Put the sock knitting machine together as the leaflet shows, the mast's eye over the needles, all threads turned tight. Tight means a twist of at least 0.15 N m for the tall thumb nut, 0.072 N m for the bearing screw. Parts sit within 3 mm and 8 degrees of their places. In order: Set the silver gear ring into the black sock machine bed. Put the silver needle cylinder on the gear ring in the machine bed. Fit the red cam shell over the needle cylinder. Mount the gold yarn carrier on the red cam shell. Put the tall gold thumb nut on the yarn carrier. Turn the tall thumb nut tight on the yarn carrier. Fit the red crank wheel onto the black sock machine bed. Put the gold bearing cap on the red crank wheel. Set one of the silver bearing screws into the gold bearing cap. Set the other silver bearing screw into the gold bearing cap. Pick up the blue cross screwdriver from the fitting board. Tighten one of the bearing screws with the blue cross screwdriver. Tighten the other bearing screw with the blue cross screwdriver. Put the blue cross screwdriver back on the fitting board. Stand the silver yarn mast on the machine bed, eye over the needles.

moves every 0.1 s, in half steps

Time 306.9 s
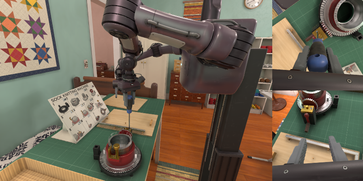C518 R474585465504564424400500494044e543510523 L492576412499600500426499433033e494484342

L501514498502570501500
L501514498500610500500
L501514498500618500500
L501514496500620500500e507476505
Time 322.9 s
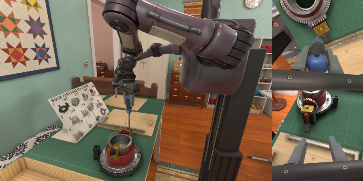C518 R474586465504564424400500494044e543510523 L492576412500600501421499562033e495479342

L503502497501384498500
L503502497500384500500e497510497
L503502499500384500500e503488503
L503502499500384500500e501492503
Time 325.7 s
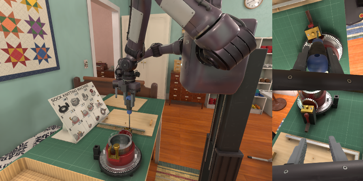C518 R474585465504564424400500494044e543510523 L492577413500600499576500435033e509456359

L501502496501618503500e504494500
L501498496501602503500
L501496498499520502500e498500493
L501496498499430502500
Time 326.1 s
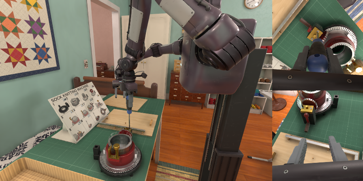C518 R474586465504564424400500494044e543510523 L492576413499600500547500412033e510455358

L501498498502392501500
L501500498502386501500
L501502496500384500500e480524486
L503502497500384500500
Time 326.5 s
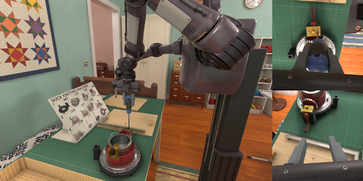C518 R474585465504564424400500494044e543510523 L492576412499600499598501480033e504461353

L503502499502384501500
L503502499502384501500
L501502496500384500500e484528485
L501502496501384498500
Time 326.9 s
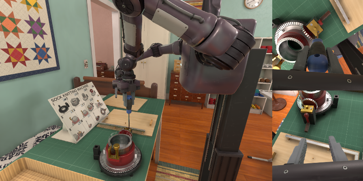C518 R474586465504564424400500494044e543510523 L492576412500600499577500564033e500468349

L501502496501384498500
L501502496500384500500e486526486
L503502497500384500500
L503502497500384500500e490524487
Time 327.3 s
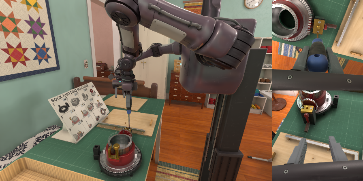C518 R474585465504564424400500494044e543510523 L492576412501600500498500600033e497475345

L503502497500384500500e495514491
L503500497500384500500
L503500497500384500500e493520491
L503500497500384500500
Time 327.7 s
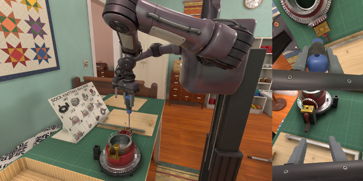C518 R474585465504564424400500494044e543510523 L492576412500600501421500561033e495480343

L503502497502384501500e497512497
L503502497500384500500e500500500
L503500499500386500500e499502502
L503502499500384500500e498504499
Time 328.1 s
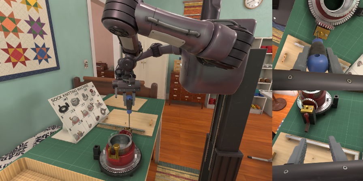C518 R474586465504564424400500494044e543510523 L492576412499600501403500477033e494482342

L503508497502384501500e501494503
L503514497503402499500e500498504
L501512496500482500500e501494503
L501510496500570500500e505484509
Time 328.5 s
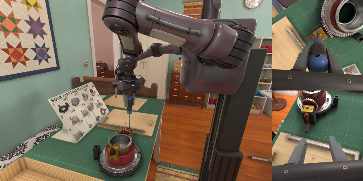C518 R474585465504564424400500494044e543510523 L492577412499600501418500443033e494481342

L501510496500608500500e508476507
L501510496499616502500e505484509
L501510496499618502500e505486509
L500510496499610502500e508480512
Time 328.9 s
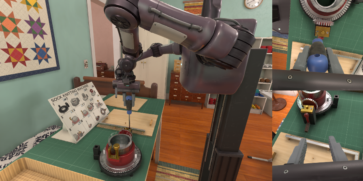C518 R474586465504564424400500494044e543510523 L492577412501600502403500526033e496477343

L501510496499568502500
L501510496499524502500
hold
hold
hold
